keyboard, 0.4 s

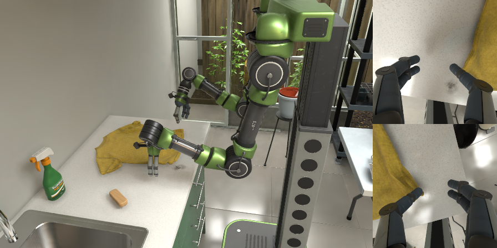R -63 790 1440, -7 100 2, 51 2 86, 50, tips 0 -34 145, 12 33 146, -12 33 147. L -170 799 1028, -8 100 2, 6 -1 100, 59, tips 0 39 145, 12 -37 147, -12 -38 147. Base. Camera 994, -2 50 87, 100 5 0

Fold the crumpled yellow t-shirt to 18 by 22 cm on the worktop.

R> a30 r3 w9 e1 middle 0 -2 0 L> d9 r6 w26 l1 x2 thumb 0 -1 0 middle 0 1 0
